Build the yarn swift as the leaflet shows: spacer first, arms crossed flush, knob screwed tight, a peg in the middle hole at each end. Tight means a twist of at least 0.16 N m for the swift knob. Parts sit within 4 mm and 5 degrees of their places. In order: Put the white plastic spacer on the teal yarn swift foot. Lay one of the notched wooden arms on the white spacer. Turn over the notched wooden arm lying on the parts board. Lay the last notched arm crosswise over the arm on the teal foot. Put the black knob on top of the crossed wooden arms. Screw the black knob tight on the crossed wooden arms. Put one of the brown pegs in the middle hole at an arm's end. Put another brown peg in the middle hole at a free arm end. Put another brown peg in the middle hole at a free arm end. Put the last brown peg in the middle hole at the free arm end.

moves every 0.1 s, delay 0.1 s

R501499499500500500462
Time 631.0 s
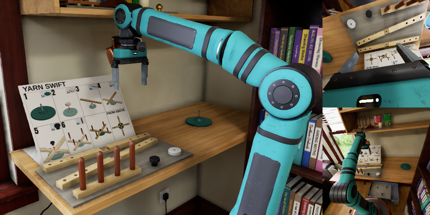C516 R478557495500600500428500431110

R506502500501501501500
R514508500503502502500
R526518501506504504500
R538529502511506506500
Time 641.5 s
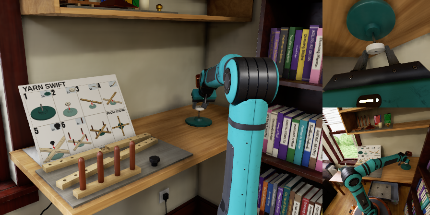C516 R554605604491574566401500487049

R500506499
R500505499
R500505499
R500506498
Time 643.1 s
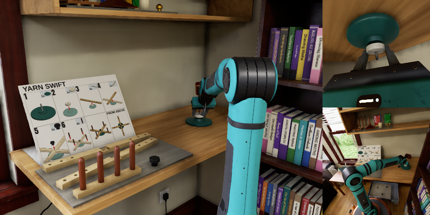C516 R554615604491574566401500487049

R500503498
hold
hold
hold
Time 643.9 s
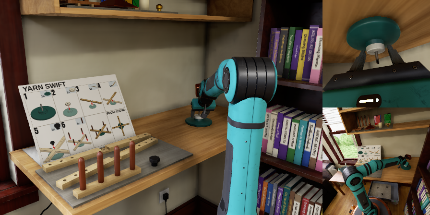C516 R554617604491574567401500487063

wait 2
R499488498500500500493
R498477496
R490463486500502500500
R480457473500503500500
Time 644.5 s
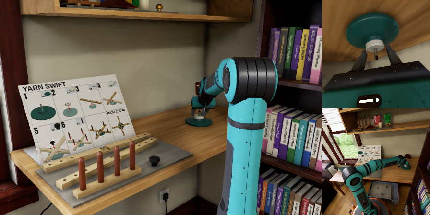C516 R553613603491574566401500487056

R467457457500506500500
R457463444500507500500
R451469436500509500500
R448475432500510500500
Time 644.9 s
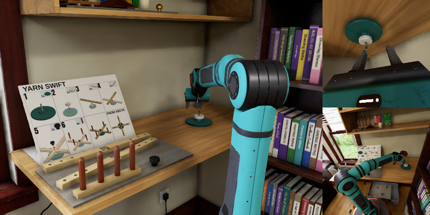C516 R543601590495574567400500493056

R447480431500511500500
R447483430500512500500
R447487430500513500500
R448490431500513500500
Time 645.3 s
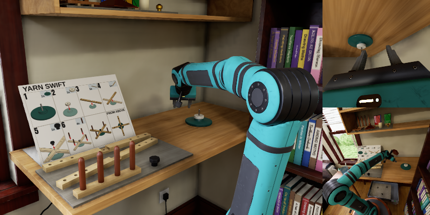C516 R527594568504574567400500506056

R449493432500514500500
R450496434500514500500
R450498434500514500500
R451499435500514500500
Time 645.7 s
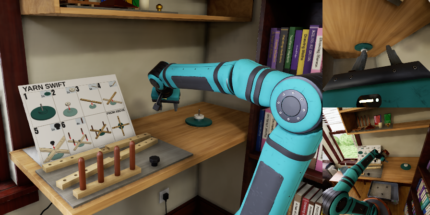C516 R511592547514573566402500521056

R450501434500514500500
R450502433499514500500
R448504432499514500500
R447506430499514500500
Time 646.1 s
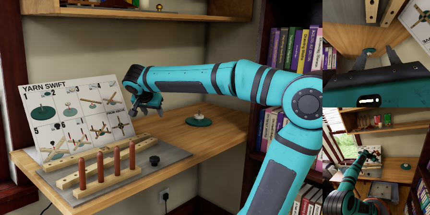C516 R496592526524573564407500536056

R446509429499513500500
R445512428499512500500
R445515428498512500500
R445519428498511500500
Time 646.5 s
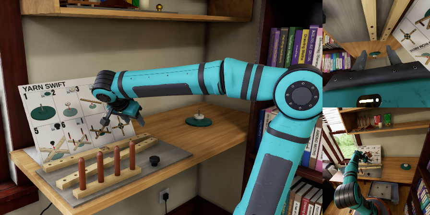C516 R479595504533572561413499548056

R447523431498510500500
R452527436499509500500
R461530448499507500500
R475532466
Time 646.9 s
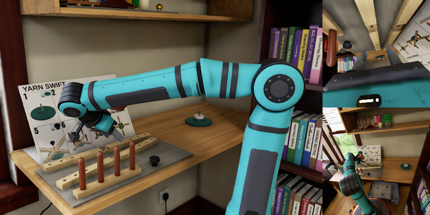C516 R463602483539572557418499558056

R488529482
hold
R500510498
hold
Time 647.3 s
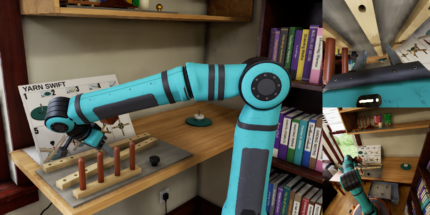C516 R458610476541573555420499560056

R501500500499500500500
hold
R501500500
R502505501
R503512503500501500500
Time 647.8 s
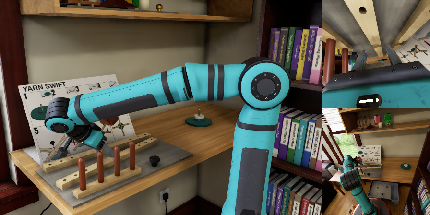C516 R458611476541573555420500560056

R505518505
R505522506499501500500
R506522506
R505519505
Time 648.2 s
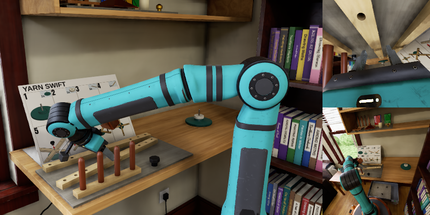C516 R459616477541573554420500561056

R504512503
hold
hold
R501500500
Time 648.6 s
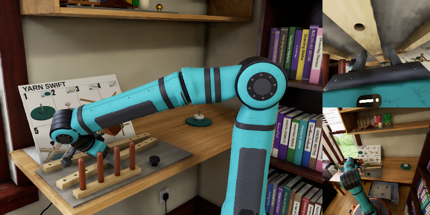C516 R460621479542573554421501561056

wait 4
R502499501
hold
hold
hold
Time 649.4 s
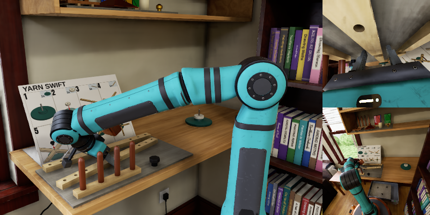C516 R460621479541574554420501561056

hold
R501499500500500500460
R501499500500500500460
R501499500500500500460
R501499500500500500468
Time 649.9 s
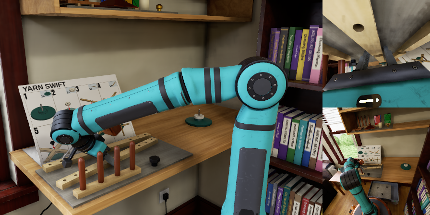C516 R460621479542574554420501561032

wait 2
R502494500
R502485501
R506473505
R512461514501501500500
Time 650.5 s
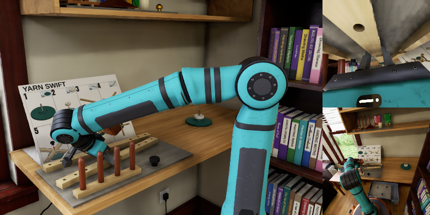C516 R461620479542574553421501561032

R522454527501503500500
R532452541501505500500
R540456552501507500500
R546460559501508500500
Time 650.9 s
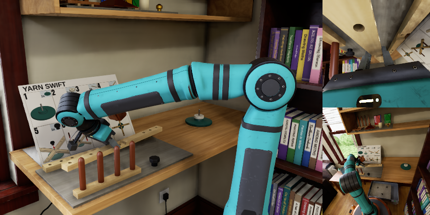C516 R465608486543574552422501562032

R549465562501508500500
R550470564501509499500
R551475565501509499500
R552480566501510499500
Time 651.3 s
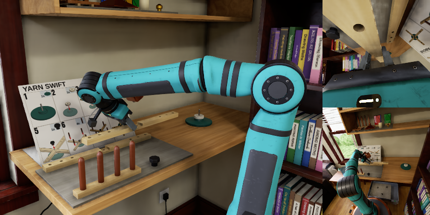C516 R479596505547574548428500569032

R552485567501511499500
R553489567501512500500
R553493568501512499500
R553495568502512499500
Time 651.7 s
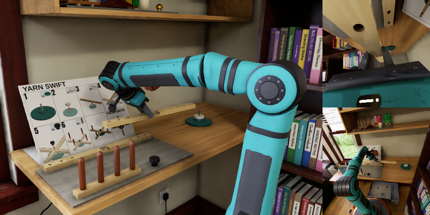C516 R495591527552574542436501577032

R553498568502512499500
R553499567501512499500
R553501567501512499500
R553502568501511499500
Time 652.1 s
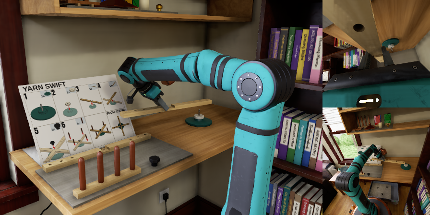C516 R511591548557574535447500585032

R552503568501510499500
R552503568501509499500
R552505568501509499500
R552507568501508499500
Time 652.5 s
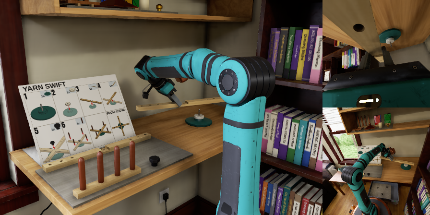C516 R527592570561574528457501590032

R549510565501508499500
R545515559501506499500
R536521547501505499500
R524526531
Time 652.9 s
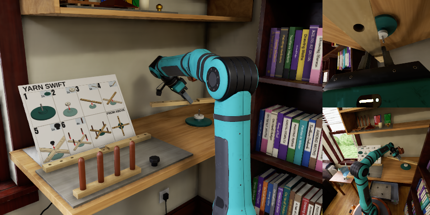C516 R542595591563574523466501594032

R512523516
R504516505
hold
hold
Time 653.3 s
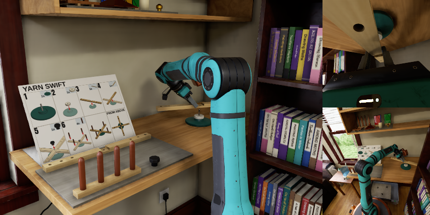C516 R548602600564573522468500595032

hold
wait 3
R499498498
hold
hold
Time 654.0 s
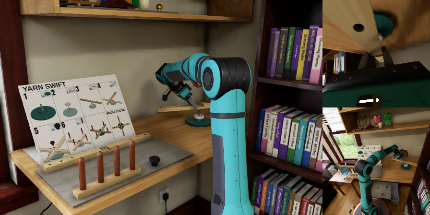C516 R548603600564573522468500595032

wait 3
R499500500
R499502500
R499504500
R500505499
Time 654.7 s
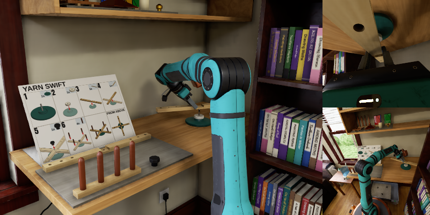C516 R548604600564573522468500595032

R500505499
R500505499
R500505499
R500505499
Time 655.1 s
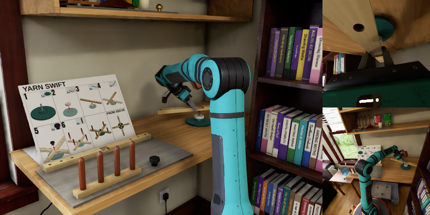C516 R548606600564573522468500595032

R500505498
R500505498
R500505498
R500505499
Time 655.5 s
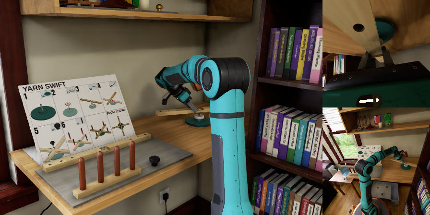C516 R548608600564573522468500595032

R500506499
R500506499
R500505498
R500505498
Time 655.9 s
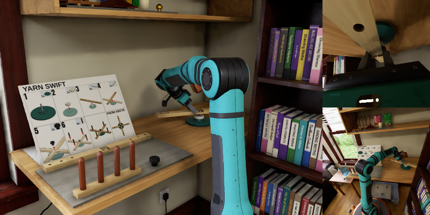C516 R548611600564573522468500595032

R500505499
R499504499
hold
hold
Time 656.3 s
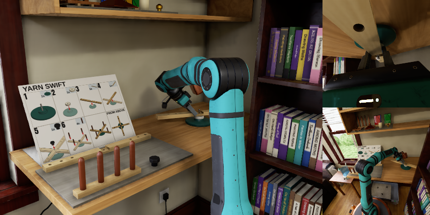C516 R548613600564573522468500595032

hold
R500499499500500501521
hold
hold
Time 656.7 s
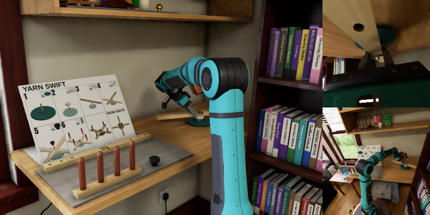C516 R548613600564574522468500595044

hold
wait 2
R500489498501500500503
R499479497500500500500
R491467489498499504500
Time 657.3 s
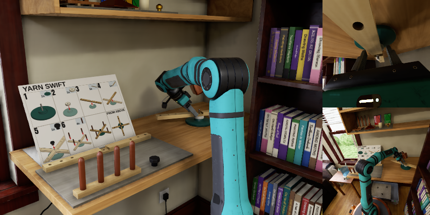C516 R548612600564574522468500595056

R480463479494497510500
R464468463489494518500
R452477451485491526500
R445488446482490531500
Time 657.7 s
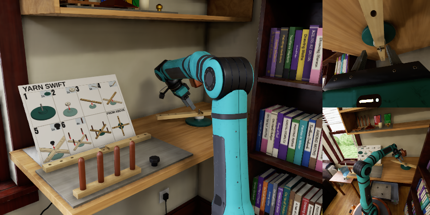C516 R541602593554582518464503593056

R445493446481489534500
R447497448480489535500
R449498449480489535500
R449500450479489536500
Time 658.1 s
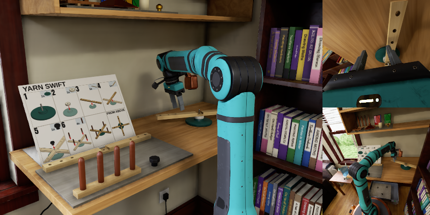C516 R524600576521598504452507587056

R449500449479489536500
R446504446479489536500
R445507443480489535500
R446513444482490532500
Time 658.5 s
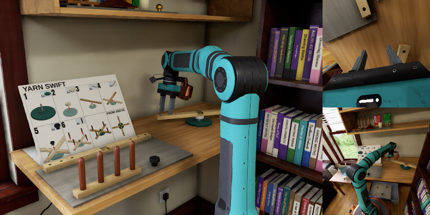C516 R508601560485597481439506579056

R451519449484492527500
R464524462489495519500
R477526475
R489519487
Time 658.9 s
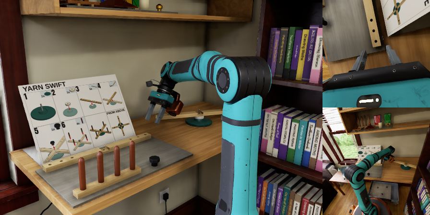C516 R494607545462585464431500573056

hold
hold
hold
R500500499
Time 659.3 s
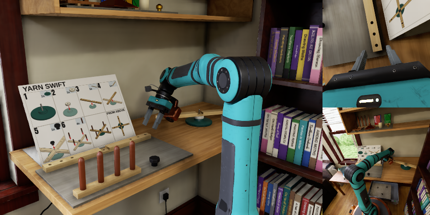C516 R492611543460584463431500573056

hold
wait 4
R499506498500499500500
R497513497
R496520496
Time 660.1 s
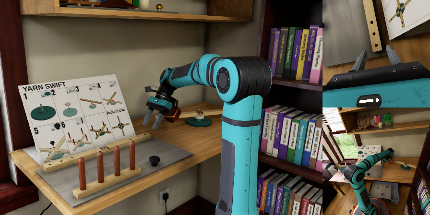C516 R492612543460584463431500572056

R495523495
R496522495
R496519495
hold
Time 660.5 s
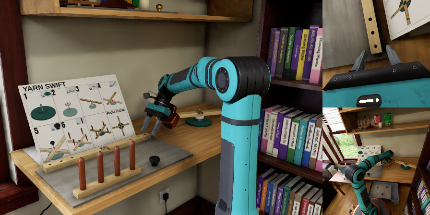C516 R490619542461584462431500572056

hold
hold
hold
R500500499500500500467
hold
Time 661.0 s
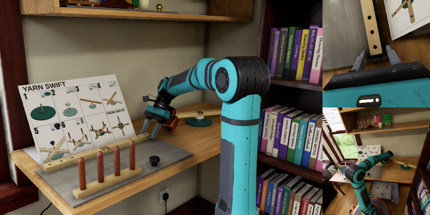C516 R490622541461584462431500572056

hold
hold
R500497499
R500489498498500502500
R500478497495500505500
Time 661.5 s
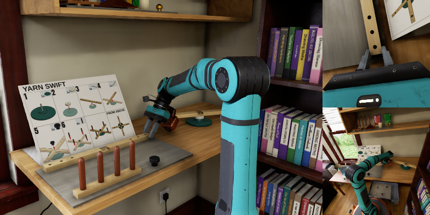C516 R490622541461584462431500572032

R500460494491501510500
R501444491487502514500
R501432484484503517500
R502425478483504519500
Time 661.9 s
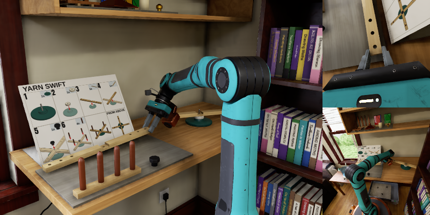C516 R490613540454578457431500573032

R502422470482506521500
R502422464483507522500
R502428461484508521500
R501438462487506519500
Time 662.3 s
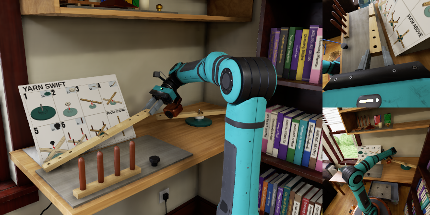C516 R491589532438558448436500577031

R500458472498500519500
R500476483512492521500
R500491493529483526500
R500496498542477532500
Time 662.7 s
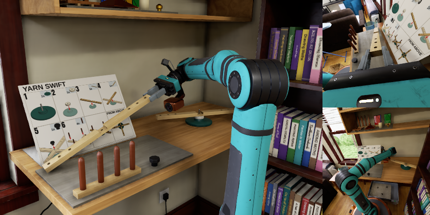C516 R491574523427541446438491578032

R500498499549473536500
R500498499553472538500
R501499499554472539500
R501499499555472539500
